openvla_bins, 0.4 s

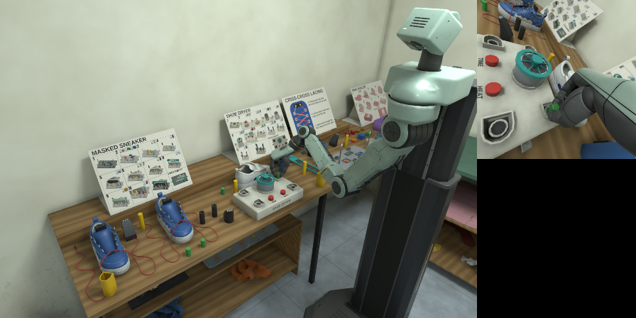R 207 74 1682, -2 88 47, -99 -8 11, 6, tips 19 38 149, 21 72 150, 8 54 76, -14 51 67. Base. Camera 952, -1 -88 -47

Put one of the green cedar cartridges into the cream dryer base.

128 127 128 128 128 128 19 127 120 130 127 135 130 128 128 128 128 128 128 128 128 128
